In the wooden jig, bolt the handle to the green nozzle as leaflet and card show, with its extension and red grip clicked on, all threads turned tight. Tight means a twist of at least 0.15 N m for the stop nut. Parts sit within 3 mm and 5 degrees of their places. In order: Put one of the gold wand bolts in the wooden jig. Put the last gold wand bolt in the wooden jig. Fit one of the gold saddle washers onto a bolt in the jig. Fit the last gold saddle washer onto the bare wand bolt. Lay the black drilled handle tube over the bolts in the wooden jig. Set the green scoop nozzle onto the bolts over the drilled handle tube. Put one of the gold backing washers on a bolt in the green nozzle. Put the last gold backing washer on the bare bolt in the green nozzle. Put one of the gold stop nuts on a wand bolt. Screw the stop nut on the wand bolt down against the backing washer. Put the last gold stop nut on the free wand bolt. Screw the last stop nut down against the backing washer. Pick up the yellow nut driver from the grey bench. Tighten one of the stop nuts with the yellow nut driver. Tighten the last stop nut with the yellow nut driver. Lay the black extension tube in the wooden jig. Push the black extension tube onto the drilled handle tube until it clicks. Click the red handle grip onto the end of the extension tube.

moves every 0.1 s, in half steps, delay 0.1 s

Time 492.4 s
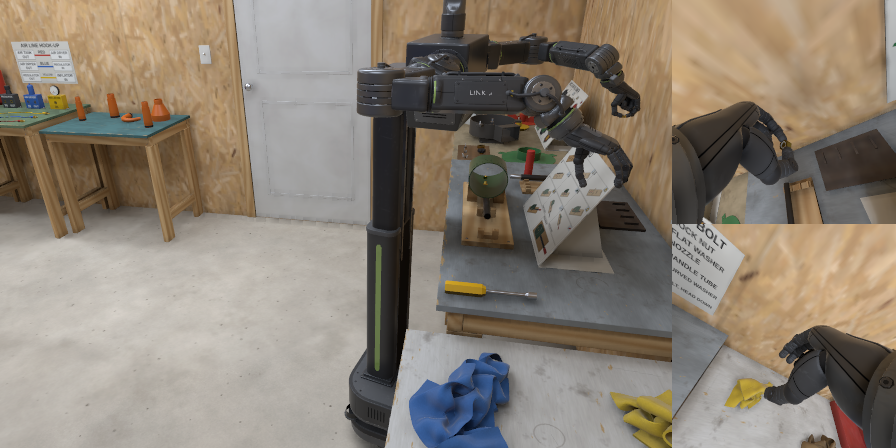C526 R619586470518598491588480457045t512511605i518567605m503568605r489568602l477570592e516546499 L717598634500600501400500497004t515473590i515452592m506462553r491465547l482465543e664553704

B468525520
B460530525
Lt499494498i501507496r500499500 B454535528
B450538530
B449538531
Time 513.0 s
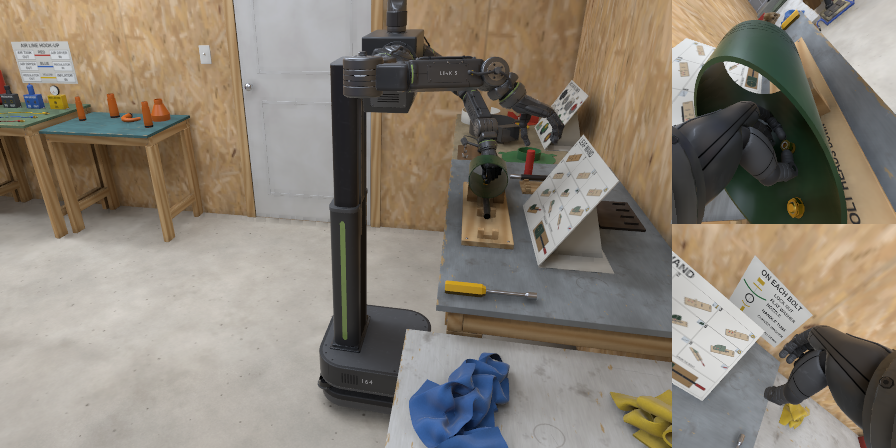C526 R616585539520598495595479477045t512511605i518567605m503568605r489568602l477570592e510546545 L627662667500600500493500600009t513476590i516447591m506463558r492465552l482466547e617587758

Lt502498500i500502500
Lt501495499i501507499
Lt500491498i501510498
Lt498491498i501510497
hold
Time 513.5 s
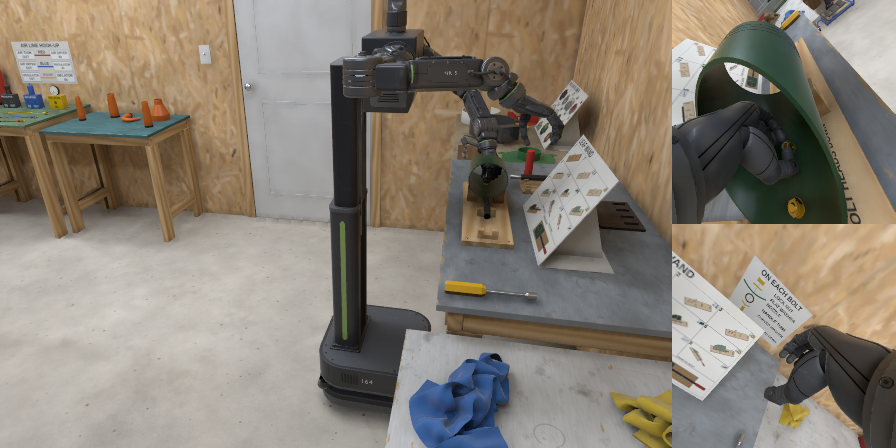C526 R616585539520598495595479477045t512511605i518567605m503568605r489568602l477570592e510546545 L627662667500600500493500600004t515473590i515451591m506463558r492465552l482466547e617587758

hold
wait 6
Lt500501500i500501499
Lt500502500i501498499
Lt500503500i501496499
Lt500503500
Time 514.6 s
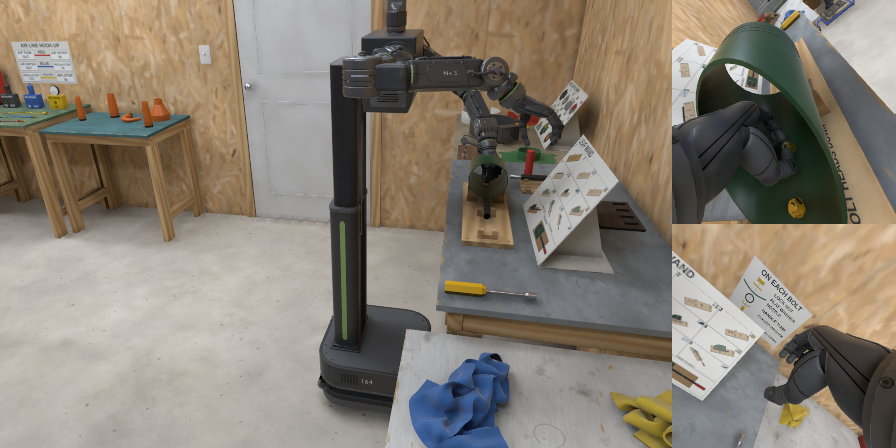C526 R616585539520598495595479477045t512511605i518567605m503568605r489568602l477570592e510546545 L627662667500600500493500600005t514474590i516451591m506463558r492465552l482466547e617587758

Li499497500
Lt501501500
hold
Lt501499500i500502500
Lt501496499i501505499
Lt500492498i501509498
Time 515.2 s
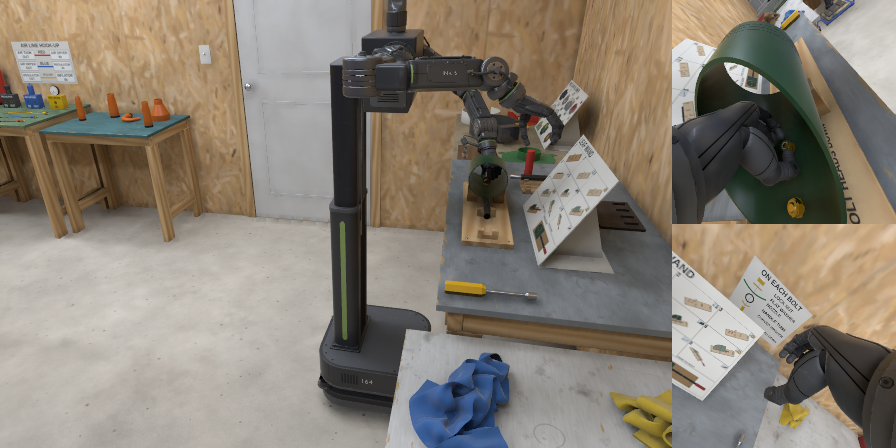C526 R616585539520598495595479477045t512511605i518567605m503568605r489568602l477570592e510546545 L627662667500600500493500600008t515476590i515448591m506463558r492465552l482466547e617587758

Lt500491497i501510497
Lt498493498i501509497
Lt499493498
hold
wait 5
Lt499493497
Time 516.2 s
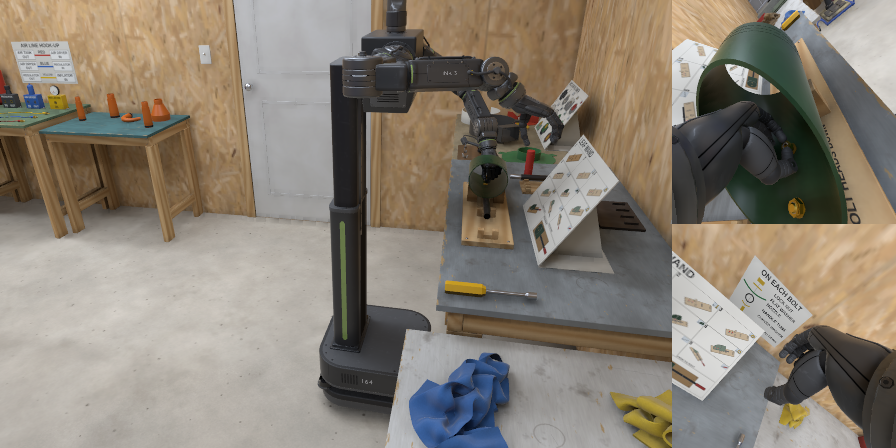C526 R616585539520598495595479477045t512511605i518567605m503568605r489568602l477570592e510546545 L627661667500600500493500600003t514473590i515451592m506463558r492465552l482466547e617587758

Lt501495498i501506497
Lt500499499i500500498
Lt500503500i500496499
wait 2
Lt500502500
hold
Lt500499500
Lt500500501i500499500m500500501r500500501l500500501
Li499498500m500501504r500500502l501501503
Lt500501500i499497500
